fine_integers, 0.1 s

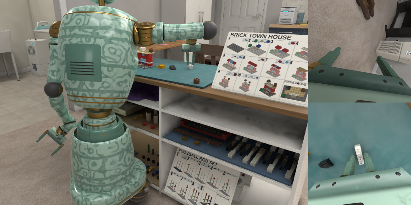R 484 -439 826, -1 0 -100, 40 -92 0, 27. L 18 392 362, -43 63 -64, -4 70 72, 110. Base. Camera -1089 -561 1148, 91 21 -36, 22 -97 -1
48409,-43936,82623,-30737,-6417,136,2695,1769,39218,36154,2981,-25213,-10504,11000,0,0,0

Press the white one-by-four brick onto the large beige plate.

48345,-43970,81471,-30739,-6430,118,2695,1770,39227,36148,2980,-25213,-10502,11000,2,7,4
